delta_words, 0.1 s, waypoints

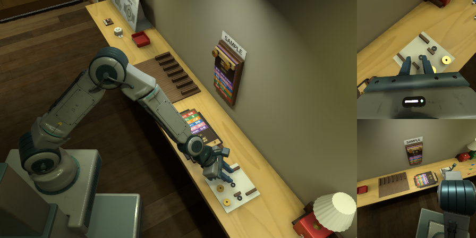R 174 941 466, 66 74 -13, -20 0 -98, 30. Base. Camera 984, -1 79 61, 100 1 0

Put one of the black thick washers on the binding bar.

R right 10 down 1 near 16 cw 5 B500500500
